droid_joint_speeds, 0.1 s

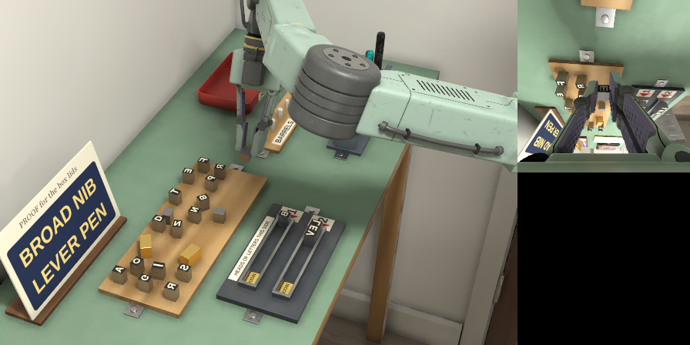R joints -10 109 95 102 83 105 25, 646 -240 870, 17 39 -90, -91 41 0, 16. Torso joints 600. Base. Camera 753 871 1685, -9 -78 -62, -99 10 1

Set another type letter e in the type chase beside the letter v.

[-0.50, -0.19, -0.37, 0.15, -0.12, -0.37, 0.34, 0.91, 0.000, 0.000, 0.000, 0.00]
